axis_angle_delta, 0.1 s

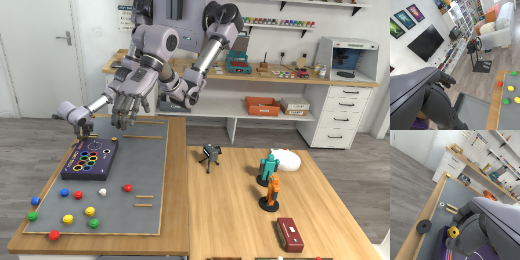R 372 -359 951, 0 0 -100, -92 -40 0, 21, tips 16 28 124, 22 64 126, 5 64 125, -12 43 56, -28 40 51. L 590 255 1362, 0 0 -100, -100 0 0, 96, tips 15 12 123, 26 -105 124, 5 -106 125, -16 -106 122, -40 -102 103. Base. Camera 1079 794 1723, -73 -48 -48, -58 81 7

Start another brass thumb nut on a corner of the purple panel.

right position: -0.1 0.0 0.0; rotation: -0.01 0.00 1.00 27.0; gripper: 2.2; thumb: 0.0 -0.1 0.0; index: 0.0 0.0 0.0; middle: 0.0 0.1 0.0; ring: 0.0 0.0 0.0; little: 0.0 -0.1 0.1
left position: 0.0 0.0 0.0
